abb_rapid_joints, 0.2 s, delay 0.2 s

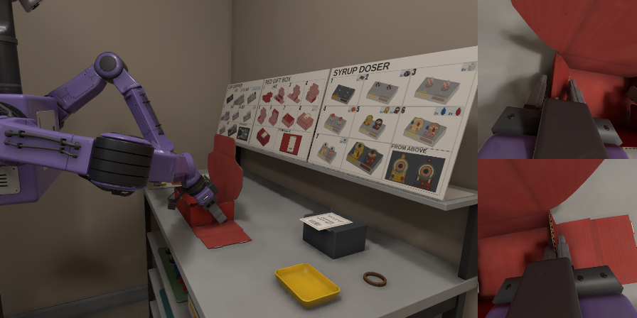R joints 83 38 80 104 -113 -77 98, 585 -109 881, 58 3 -81, 4 -100 0, 6. L joints 135 -2 21 111 46 26 -50, 568 103 905, 62 -5 -78, 0 -100 7, 42. Torso joints 749. Base. Camera 311 -922 1225, 37 91 -18, 93 -38 2
T_ROB_R: MoveAbsJ [82.6,38.4,79.8,104.1,-113.4,-76.6,98.5], vmax, fine, tool0;
T_ROB_R: g_MoveTo 6.5;
T_ROB_L: MoveAbsJ [134.7,-1.9,20.7,110.7,45.5,25.7,-49.7], vmax, fine, tool0;
T_ROB_L: g_MoveTo 42.2;
Set_torso [749.4];
Set_base [0.0,0.0,0.0];

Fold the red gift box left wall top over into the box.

T_ROB_R: MoveAbsJ [82.2,38.2,79.5,103.7,-114.3,-76.0,98.5], vmax, fine, tool0;
T_ROB_R: g_MoveTo 0.0;
T_ROB_L: MoveAbsJ [133.4,-7.4,20.3,108.7,48.9,30.2,-50.3], vmax, fine, tool0;
T_ROB_L: g_MoveTo 42.1;
